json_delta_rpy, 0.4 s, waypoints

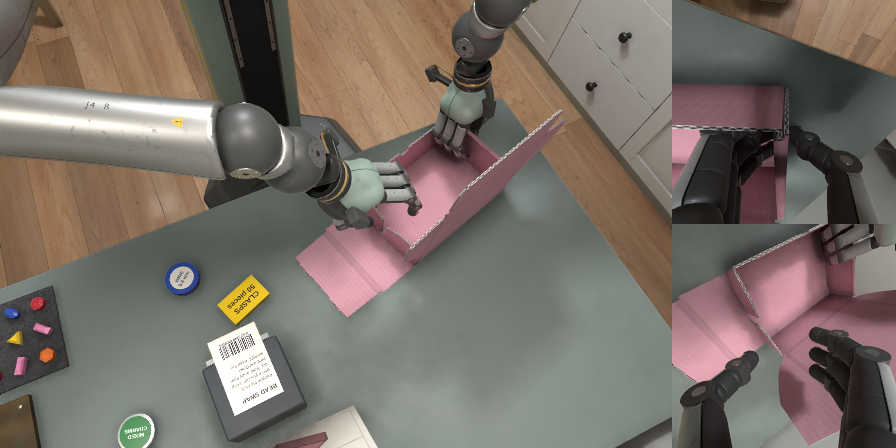R 535 -98 152, 19 52 -83, 22 80 55, 54, tips 0 -37 145, 23 35 147, 0 35 147, -23 35 147. L 469 152 38, 19 0 -98, -2 100 -1, 8, tips 0 12 144, 23 -15 146, 0 -14 146, -23 -12 146. Base. Camera 769 -356 835, -34 24 -91, 58 81 0

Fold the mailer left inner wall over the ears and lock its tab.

{"right": {"position": {"x": 6.6, "y": -37.6, "z": -10.0}, "rotation": {"roll": 3.7, "pitch": 0.8, "yaw": -4.7}, "thumb": {"thumb_x": 0.0, "thumb_y": -0.4, "thumb_z": 0.0}, "index": {"index_x": 0.0, "index_y": 0.0, "index_z": 0.1}, "middle": {"middle_x": 0.0, "middle_y": -0.1, "middle_z": 0.0}, "ring": {"ring_x": 0.0, "ring_y": -0.1, "ring_z": 0.0}}, "left": {"position": {"x": 1.0, "y": -2.2, "z": 2.4}, "rotation": {"roll": 0.0, "pitch": 0.6, "yaw": 0.2}, "grip": 0.25, "thumb": {"thumb_x": 0.0, "thumb_y": 14.2, "thumb_z": 0.1}, "index": {"index_x": 0.0, "index_y": -12.4, "index_z": 0.0}, "middle": {"middle_x": 0.0, "middle_y": -11.9, "middle_z": -0.2}, "ring": {"ring_x": 0.0, "ring_y": -11.9, "ring_z": -0.2}}}
